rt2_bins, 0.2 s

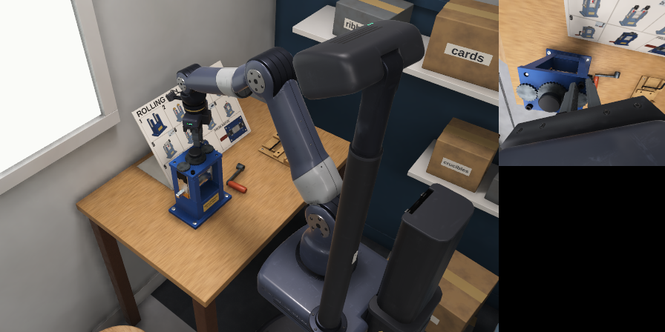R 584 -17 229, 0 0 -100, 53 -85 0, 18. Base. Camera -315 681 1171, 51 -52 -68, -72 -69 0

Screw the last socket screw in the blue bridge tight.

0 129 128 129 128 128 182 214 128 128 128
